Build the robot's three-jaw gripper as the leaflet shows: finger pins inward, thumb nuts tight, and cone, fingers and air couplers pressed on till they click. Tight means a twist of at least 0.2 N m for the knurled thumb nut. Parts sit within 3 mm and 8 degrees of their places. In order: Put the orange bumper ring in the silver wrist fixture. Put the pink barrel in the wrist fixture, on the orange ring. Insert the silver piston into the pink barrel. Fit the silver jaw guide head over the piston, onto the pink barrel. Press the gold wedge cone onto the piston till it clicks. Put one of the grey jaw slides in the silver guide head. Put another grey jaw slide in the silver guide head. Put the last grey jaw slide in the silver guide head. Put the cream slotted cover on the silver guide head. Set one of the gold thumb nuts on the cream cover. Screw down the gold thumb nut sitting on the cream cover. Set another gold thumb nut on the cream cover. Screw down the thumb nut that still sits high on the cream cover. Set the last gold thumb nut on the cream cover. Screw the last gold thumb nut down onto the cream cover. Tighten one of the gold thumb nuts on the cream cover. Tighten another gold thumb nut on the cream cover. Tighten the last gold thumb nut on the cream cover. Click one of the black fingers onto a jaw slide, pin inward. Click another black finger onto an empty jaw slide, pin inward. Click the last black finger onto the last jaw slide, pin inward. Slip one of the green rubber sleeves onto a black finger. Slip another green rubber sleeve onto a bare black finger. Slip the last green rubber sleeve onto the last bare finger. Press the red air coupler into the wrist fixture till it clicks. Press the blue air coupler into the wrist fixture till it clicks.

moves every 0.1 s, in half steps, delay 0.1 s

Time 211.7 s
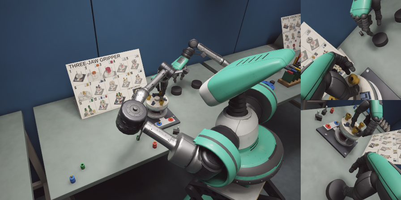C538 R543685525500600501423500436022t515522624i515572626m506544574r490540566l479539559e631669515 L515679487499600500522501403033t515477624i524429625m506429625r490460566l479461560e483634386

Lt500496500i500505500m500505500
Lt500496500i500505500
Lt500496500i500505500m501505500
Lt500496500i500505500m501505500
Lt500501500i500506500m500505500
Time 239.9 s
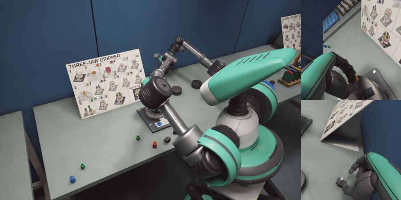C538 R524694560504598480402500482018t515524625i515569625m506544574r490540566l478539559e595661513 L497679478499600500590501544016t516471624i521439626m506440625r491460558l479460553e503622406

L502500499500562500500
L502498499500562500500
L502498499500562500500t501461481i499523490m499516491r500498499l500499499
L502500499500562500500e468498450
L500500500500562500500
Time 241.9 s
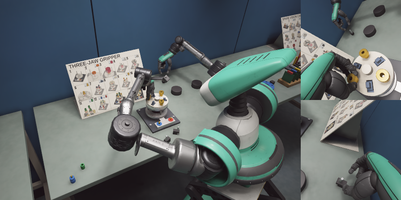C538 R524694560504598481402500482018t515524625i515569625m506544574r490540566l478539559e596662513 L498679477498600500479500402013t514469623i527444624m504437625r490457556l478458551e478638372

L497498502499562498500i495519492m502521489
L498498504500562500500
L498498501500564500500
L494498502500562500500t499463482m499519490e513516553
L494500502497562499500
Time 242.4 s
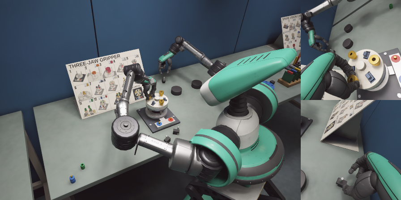C538 R524694560504598481402500482018t515524625i515569625m506544574r490540566l478539559e596662513 L499679477498600501430499429015t520469623i519441625m507439624r490457556l478458551e478646380

L494500502498562501500t495464482i501520491m497518491
L494498502498562501500e528500563
L495498503500550500500t492465483
L496498505499526498500t491467483m500519490
Lt489468484i498518492m501520490
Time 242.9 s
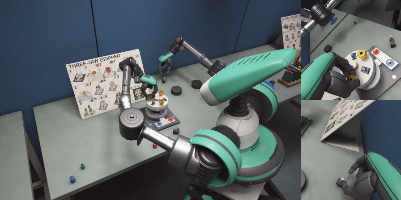C538 R524694560504598481402500482018t515524625i515569625m506544574r490540566l478539559e595662513 L498679477499600501403499474009t524465623i522442625m504439624r490457556l478458551e483648394

L497498507498500501500
Lt487469484m503520489
L495490508t495485494i498508497m503512494
L497474509t501501500i499498501m501500500
L497464509500492500500t500502500i499497500
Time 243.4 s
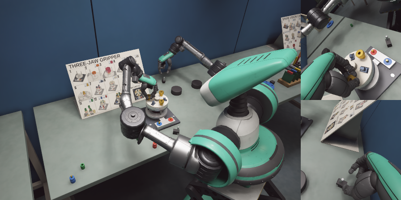C538 R524694560504598481402500482018t515524625i515569625m506544574r490540566l478539559e595662513 L498679476499600501402499478007t523464622i523444624m502439624r490457556l478458551e484648395

L499462506500484500500i499499499m500499499
L500480500498470501500t498505501i500495500m500496501r500501501l500501501
L502492499498454501500t495511502i501489501m501489501r500501502l501502504e481490455
L501498497500442500500t494510502i501490501m502491501r500502506l500501503e476486444
L501500497500438500500t494507501m503495500r500501504l501502505
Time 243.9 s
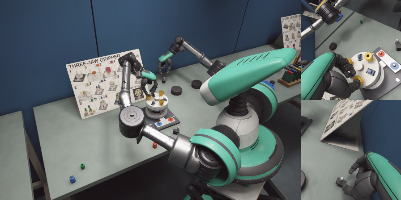C538 R524694561504598480402500482018t515524625i515569625m506544574r490540566l478539559e595662513 L498673478498600500407499463015t523468623i522438625m502437625r490458556l478458551e482645391

L499500498502436499500r500502504l500500503
L500498500502436499500t498501500i500499500m502500500r500502503l500500503
L500498500500436500500r500501503l500500502e493474452
L502498499500436500500
L500498500500436500500t499500500
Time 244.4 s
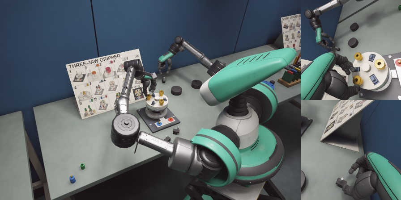C538 R524694560504598480402500482018t515524625i515569625m506544574r490540566l478539559e595661513 L498673478498600500446499416032t516477624i523430626m506429625r490461564l478460558e478641377

L500498500502436499500r500499501l500500501
L502500499502436499500r500499501e510458479
L502500499500434500500r500499501
L502498499500436500500r500500501l501501501
L501498502500438500500
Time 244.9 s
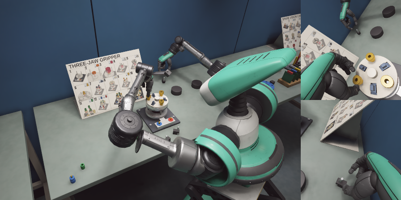C538 R524694560504598480402500482018t515524625i515569625m506544574r490540566l478539559e595661513 L498673477499600500502500400032t515477624i523430626m506429625r490460565l478460559e480631371

L500498500500444500500
L500500500500456500500e520468516
L500500500501470502500
L500498500499484503500
L502498499498492501500
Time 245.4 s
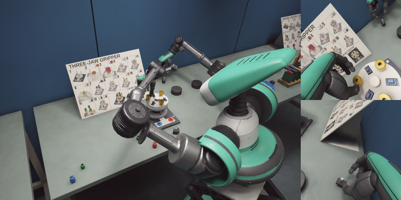C538 R524694560504598480402500482018t515524625i515569625m506544574r490540566l478539559e595662513 L498673478499600500542501409032t515477624i523430626m506429625r490460566l479461560e484623373

hold
L500500500
hold
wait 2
L502512499
L502524499
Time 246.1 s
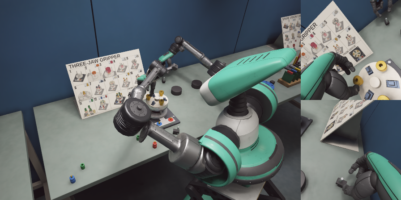C538 R524694560504598480402500482018t515524625i515569625m506544574r490540566l478539559e595662513 L498673478498600500547501412032t515477624i523430626m506429625r490460566l479461560e485622374

L502528499
L500524500
L500516500502500499500
hold
hold
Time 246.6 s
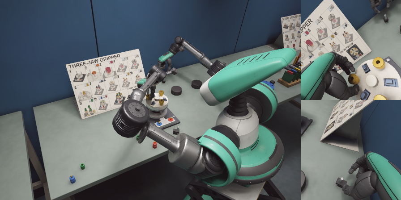C538 R524694560504598480402500482018t515524625i515569625m506544574r490540566l478539559e595662513 L498679478499600500547501412032t515477624i523430626m506429625r490460566l479461560e484624374

Lt500497500i500504500m500502500
Lt500495500i500506500m500504500
Lt500495500i500506500m500504500
Lt500495500i500506500m500504500
Lt500501500i500506500m500504500
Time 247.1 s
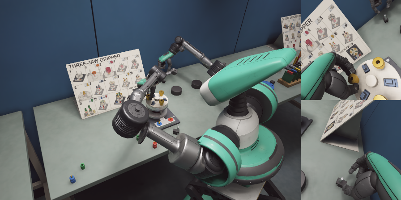C538 R524694560504598480402500482018t515524625i515569625m506544574r490540566l478539559e595662513 L498679478499600500547501412024t515473624i523435626m506433625r490460566l479461560e483625374

Lt500501500i500504500m500504501
Li500501499m500505500
Lm500503500
Lt501483496i499510497m500506497r500499499l500500499
Lt503471490i498517495m499512494r500500497l500500497
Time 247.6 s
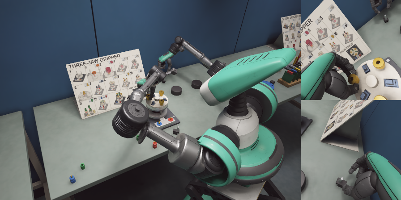C538 R524694560504598480402500482018t515524625i515569625m506544574r490540566l478539559e595662513 L498679478499600501547501412022t515474625i524438626m506437626r490460566l479461560e483625374

Lt502474491i498515495l501500497
Lt502471489i497516494m499513494r500500497
Li496516494r500500497l501499497
Lt503471488m500513493r500500497
Lt503470487i496517493m500514493r500500497l500500498
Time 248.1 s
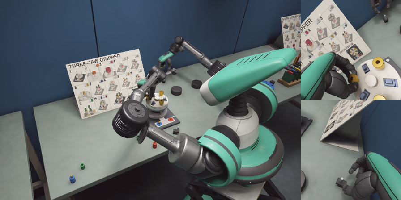C538 R524694560504598480402500482018t515524625i515569625m506544574r490540566l478539559e595662513 L498679478499600501547501412016t516471624i525440626m505438625r490460562l479461556e483625374

Lr500500497l500500498
Ll500500498
Lr499499498l500499498
L497498499
hold
Lt503468487i495518493m500515493r500499499l500499499
Lt503464484i495520492m500517492
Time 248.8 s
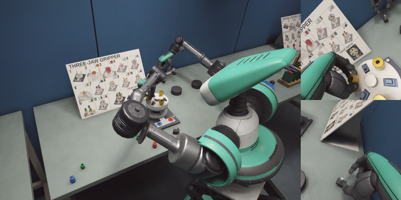C538 R524694560504598480402500482018t515524625i515569625m506544574r490540566l478539559e595662513 L498679478499600501547501412016t516470624i525440626m505438625r490459557l479459552e483625374

Lt504462481i495522490m500518490r500499499
L497498499498514501500m500518491r500498499
L496498498498538501500
L495498496500556500500e481530479
L495498496500562500500
L496498498500564500500t499462482i503525489m502516492
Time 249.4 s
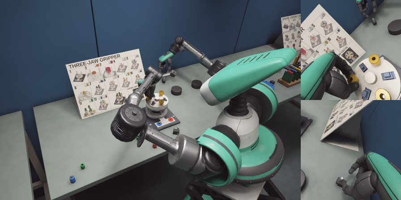C538 R524694560504598480402500482018t515524625i515569625m506544574r490540566l478539559e595662513 L498679478499600500525500403016t519470624i517438626m503440624r490457556l478459551e481628372

L499498498500564500500
L498498497502564499500t493464482i502526489m502514492e487540506
L499498498500564500500
L499498498500556500500t491463482i499525489
L501498497500480500500
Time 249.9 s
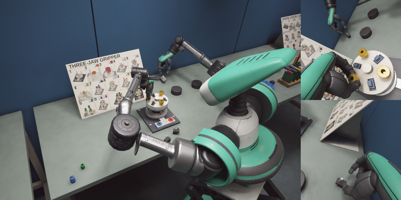C538 R524694560504598480402500482018t515524625i515569625m506544574r490540566l478539559e595661513 L498679478498600500470500405015t523469624i521438626m506440624r490457556l478459551e478638373

hold
Lt491463482i496522491
hold
hold
L494498502500518500500i500523490m498519491
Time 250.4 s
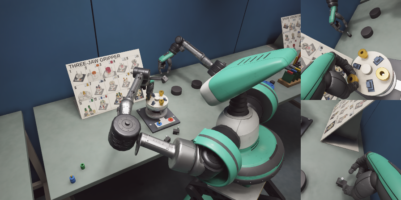C538 R524694560504598480402500482018t515524625i515569625m506544574r490540566l478539559e595661513 L498679477499600500479500402016t516470624i520439626m507437625r490457556l478459551e478637372

L492498503502534499500
L489498502502534499500
L489500502501526502500i503524489
L489500502501514502500e500502504
Lt494462481
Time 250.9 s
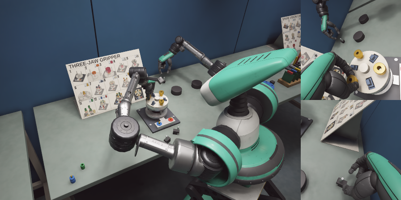C538 R524694560504598481402500482018t515524625i515569625m506544574r490540566l478539559e595661513 L499679477499600500459500409016t517470624i517440625m506438624r490457556l478459551e477641374

L489498502500502500500t493462481i501522490
hold
Lt492462481i499519492
L489496505t498472489i498508497m499514494
L489484505t497490497i499502499m500505498
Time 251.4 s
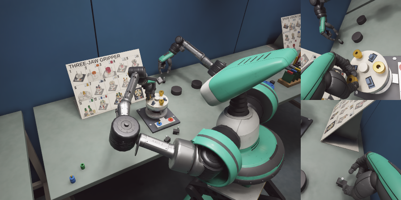C538 R524694560504598481402500482018t515524625i515569625m506544574r490540566l478539559e595661513 L499679477499600500457500410013t517470624i524446624m507438625r490457556l478459551e477641374

L489472505t500501500i500499500m500500499
L491464504501494502500t499501500i499499500m500500499
L494464502503488501500t499501499i499500499m500499499
L502484499500484500500t499504500i500493500m500495501r500501502l500501501
L503494501500482500500t499507501i500488501m500492501r500503503l501503503
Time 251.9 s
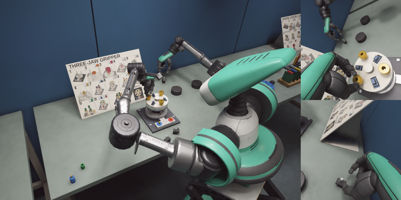C538 R524694560504598480402500482018t515524625i515569625m506544574r490540566l478539559e595661513 L497674478499600501461500408016t517471624i524443624m507437624r490457556l478459551e478638374

L501500502500486500500t499505501i500489501m500494501r500502506l500502505
L500500500t499503500r500501504l500501503
Li500497500l500500502
Lt499500500r500500502l501500502
hold
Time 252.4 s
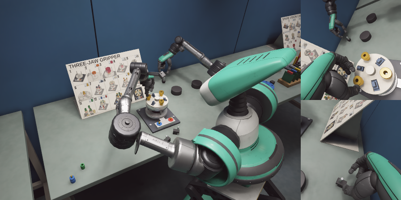C538 R524694560504598480402500482018t515524625i515569625m506544574r490540566l478539559e595661513 L497673478499600501470500405033t516478624i524430625m507429625r490460562l478461556e478637373

Lr500500502
Lr500500502l500500502
Lr500500502
Lr500500502
Ll500500501
L500502500
L502510499
L502522499
L501528497e498504497
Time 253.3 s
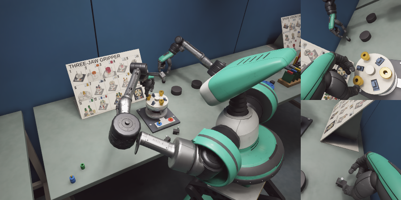C538 R524694560504598480402500482018t515524625i515569625m506544574r490540566l478539559e595661513 L497673478499600501470500405033t515477624i524429625m507429625r490460566l478461560e478637373

L501526497
L500514500
hold
L502500499
Lt500497500i500502500m500503500
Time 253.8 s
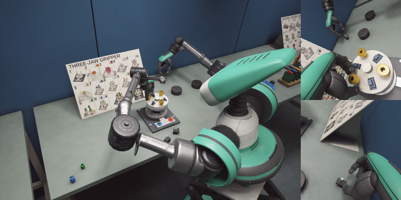C538 R524694560504598480402500482018t515524625i515569625m506544574r490540566l478539559e595662513 L497679478499600501470500405033t515477624i524429625m507429625r490460566l478461560e478638373

Lt500495500i500504500m500505500
Lt500495500i500504500m500506500
Lt500495500i500504500m500506500
Lt500498500i500504500m500506500
Lt500501500i500504500m500506500
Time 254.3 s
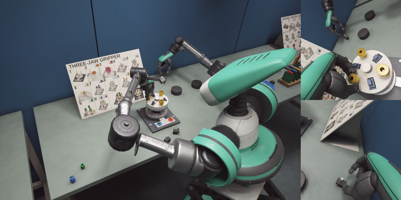C538 R524694560504598480402500482018t515524625i515569625m506544574r490540566l478539559e595662513 L498679478499600501470500405023t515473625i524434625m507436626r490460566l478461560e477638372

Li500504500m500501499
Li500505500
Li500505500
Lt501490498i499503499m499506498
Lt502474492i498510496m499513495r500500498l501499498
Lt504462483i497517492m499519491r500500497
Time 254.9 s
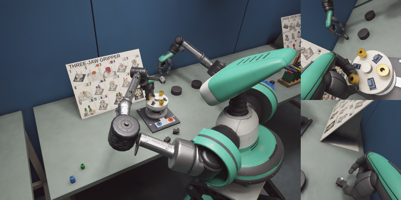C538 R524694560504598480402500482018t515524625i515569625m506544574r490540566l478539559e595662513 L498679478499600501470500405019t515472624i524439626m506438625r490460566l478461560e477638372

Lt504462483i497518492l501500497
Lt503471488i497514494m498515493r500500497l501500497
Lt503470488m497516493r500500497
Lt503471489m498515493r500500497l500500498
Lt503472489i497513495r500500497l500500498
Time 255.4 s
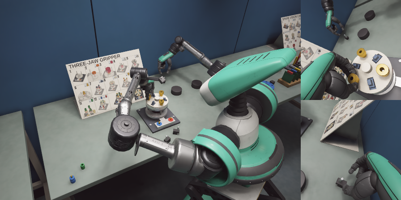C538 R524694560504598480402500482018t515524625i515569625m506544574r490540566l478539559e595662513 L498679478499600501470500405016t515471624i524439625m506439625r490460561l479460555e477638372

Ll500500498
L500498500500508500500r500499497l500499498
L500498500500516500500
L500498500500522500500
L500498500500522500500r499499499l500499499
L500498500500522500500
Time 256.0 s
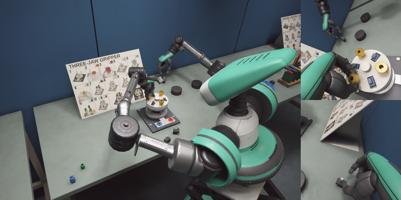C538 R524694560504598480402500482018t515524625i515569625m506544574r490540566l478539559e595662513 L498679478499600501461500408017t516471624i523439625m506439625r491459557l479460552e477640374

L502498499500522500500t500472489r499499499l500499499
L502498499500522500500t499470488i498516494r500499499
L502498499500524500500t499466485i498518493m499516492
L502498499500524500500t499463482i498519492m499517491
L503498498500522500500t498461481i497520492m499518491r500499500e503502512
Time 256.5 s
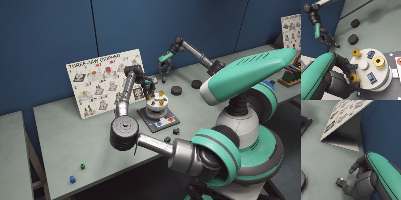C538 R524694560504598480402501482018t515524625i515569625m506544574r490540566l478539559e595662513 L497679478499600501443500418016t520471624i523438625m506441625r490458556l478458551e477644377

L503498498500516500500t496462481m499517491
L502498499500494500500
hold
Lt493462481
hold
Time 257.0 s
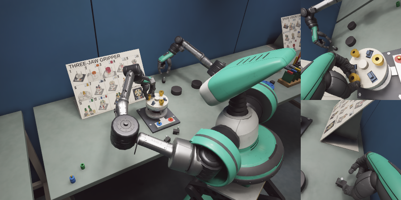C538 R524694560504598480402500482018t515524625i515569625m506544574r490540566l478539559e595662513 L497679478499600501439500420015t521470624i524438625m506441624r490457556l478458551e478644378

hold
L505498497500516500500
L507498496500528500500t492462481m499516491
L507498496498528501500
L507498496498522501500
L507498493500514500500t489462481m498515492
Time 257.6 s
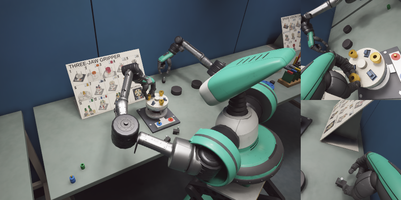C538 R524694561504598480402501482018t515524625i515569625m506544574r490540566l478539559e595662513 L497679478499600501431500428016t522470624i524438625m507441624r490457556l478458551e478645381

hold
L502498496500504500500
Lt491463481i497516493m499520490
hold
R500502500 L498498501500500500500t497472489i498512496m500516493
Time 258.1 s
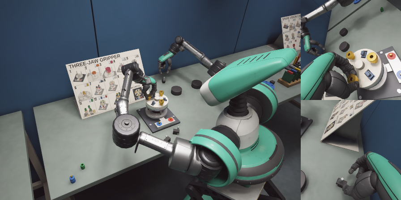C538 R524694560504598481402500482018t515524625i515569625m506544574r490540566l478539559e595661513 L498679477499600500426499433015t518470624i523441625m505439625r490457556l478458551e478646382

R500516500 L498498501500492500500t497490497i500504499m501505498
R498532501 L498498501500486500500t500501500i501500500m501500500
R498542501 L500500500500486500500i500499500m500499500
R500542500 L500500500500490500500t499501500i500498500m500498500
R502542499 Lt499501500i499498500m500498500
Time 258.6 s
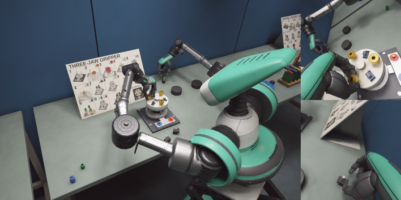C538 R524698560504598480402500482018t515524625i515569625m506544574r490540566l478539559e596664513 L498679477499600501430500428018t519472624i524439625m506438625r490457556l478458551e478645380

R500536500 Lt499504500i500494500m500494500r500501501l500501501
R500522500 Lt497506500i500492500m500493500r500500503l500500503
Lt497504500r500501504l500501503
Lt497501500m501498500r500503505l501502506
Rt500504500i500498500 Lr500503504
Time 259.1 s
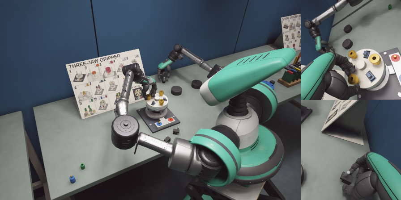C538 R524707560504598480402500482018t515524625i515569625m506544574r490540566l478539559e596668513 L498679478499600501433500426032t517478624i524431625m505430625r490458559l478459554e478645380

Rt500506500i500496500 Lr500502504l500500503
Rt500506500 Lr500500502l500500502
Rt500505500i500496500 Lr500500502
Rt500505500i500496500
Rt500505500i500496500 Lr500499501
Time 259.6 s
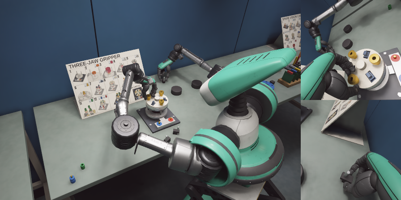C538 R524707560504598480402500482010t515530625i516566625m506544574r490540566l478539559e596668513 L498679478499600501433500426032t515477624i524430625m506430625r490461564l478461559e478645380

Rt500505500i500495500 Lr500499501
Rt500505498i500495498
R500500500t501512496i502488496m500500497r500500498l501500498
Rt502519493i503482493r500500497
Rt502520492i503482493m500500497r500500497l501500497 L500496500
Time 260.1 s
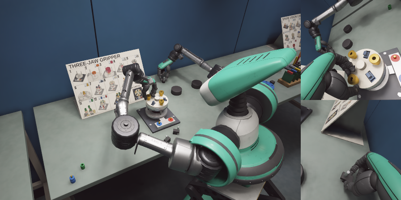C538 R524707560504598480402500482005t515533625i515562625m506544574r490540565l479539559e596668513 L498679477499600501433500426032t515477624i524430625m506430625r490460566l479461559e478645380

Ri503481493m500500497r500500497 L500480500
Rm500500497r500500497l500500498 L502464496
Rt501519493m500500497r500500497l500500498 L508452483
Rm500500497r500500497l500501498 L514446467498502501500
L525450439500506500500e494476454
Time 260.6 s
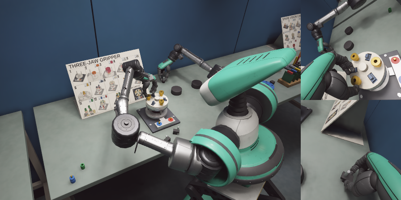C538 R524707560504598480402500482004t515535624i515562625m506544569r490540561l479540555e596668513 L499673476499600500433500426032t515477624i524430625m506430625r490460566l479461559e478643379

Rt502519493m500500497r500501497l500501498 L535460413500510500500
L541470402500510500500
Rm500500497l500501498 L539478406500510500500
Rm500501498r499501499 L531486426499508498500
L521492448497506499500
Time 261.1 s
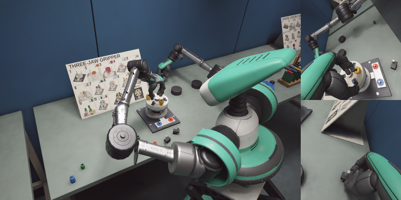C538 R524707560504598480402500482004t515535624i515562625m507544564r490541557l478541552e596668513 L507664456498600501427500431032t515477624i524430625m506430625r490460566l479461559e476641363

L513496472
Rr500502499
hold
hold
R501482497
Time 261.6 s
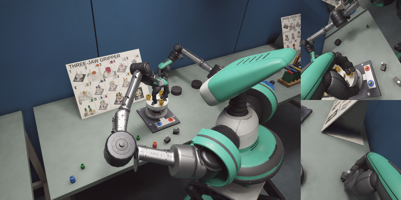C538 R524707560504598480402500482004t515535624i515562625m507545563r490543556l478542551e596668513 L510662449498600501426499433032t515477624i524430625m506430625r490460566l479461559e476641358

R500462493
R494442473500496500500
R487432451500494500500
R483428433500492500500
R482432421500492500500e529496508
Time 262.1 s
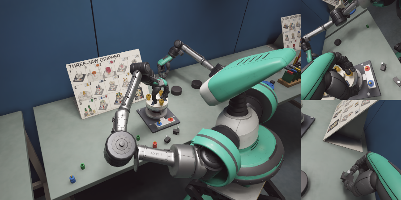C538 R523699557504598481402500480004t515535624i515562625m507545563r490543556l478542551e600667514 L510663449498600500426499433032t515477624i524430625m506430625r490460566l479461559e476641358

R481438415498490501500
R480440413498490501500
R478444410498490501500
R476448408498490501500
R478452407498490501500
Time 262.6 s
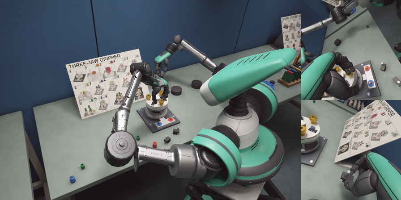C538 R517681533505598482404500472004t515535624i515562625m507545563r490543556l478542551e604666515 L510663449498600500426499433032t515477624i524430625m506430625r490460566l479461559e476641358

R477454405498490501500
R476458404498490501500
R477464401498488501500e478490495
R476472399500488500500
R476482399500488500500
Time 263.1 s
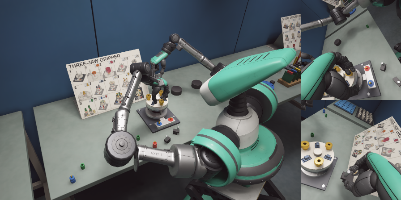C538 R511670508506598482407499463004t515535624i515562625m507545563r490543556l478542551e600665514 L510663449498600500426499433032t515477624i524430625m506430625r490460566l479461559e476641358

R477504405498490501500
R480522418498492501500
R487532447498494501500
R494532475
R500522493
